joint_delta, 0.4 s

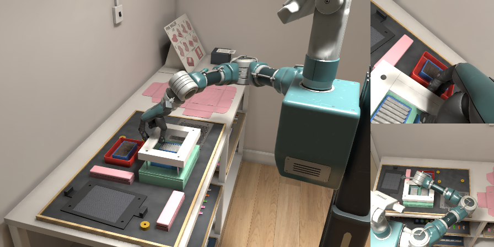R joints 77 41 -79 116 51 -81 66, 529 -49 121, -5 0 -100, 99 14 -5, 27, tips 15 25 124, 23 67 126, 6 67 125, -10 42 57, -22 41 51. Torso joints 648. Base. Camera 20 855 743, 35 -81 -48, -91 -41 2

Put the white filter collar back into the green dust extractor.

R495498497498494503502485t501512497i499493498m500494498r500499500l501499501 B500500500
